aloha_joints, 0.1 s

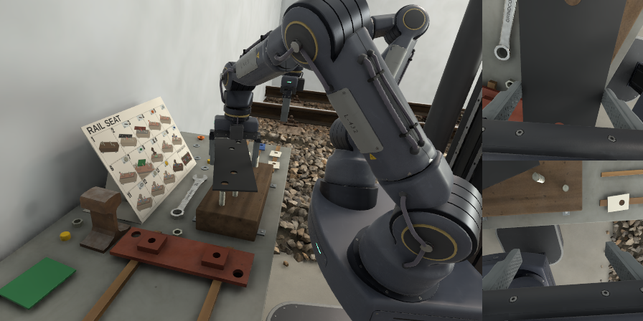R joints -11 -21 -15 120 -26 80 10, 253 -322 285, 0 0 -100, -15 -99 0, 110. L joints -32 49 21 84 -32 69 -18, 401 -113 192, 1 0 -100, -99 -12 -1, 103. Torso joints 442. Base. Camera 368 584 514, 2 -91 -42, -100 -5 8
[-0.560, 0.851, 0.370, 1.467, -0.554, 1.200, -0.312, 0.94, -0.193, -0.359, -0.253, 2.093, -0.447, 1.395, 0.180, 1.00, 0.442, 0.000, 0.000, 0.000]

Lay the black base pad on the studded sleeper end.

[-0.627, 0.925, 0.411, 1.360, -0.569, 1.259, -0.407, 0.85, -0.193, -0.358, -0.254, 2.093, -0.446, 1.395, 0.179, 1.00, 0.442, 0.000, 0.000, 0.000]
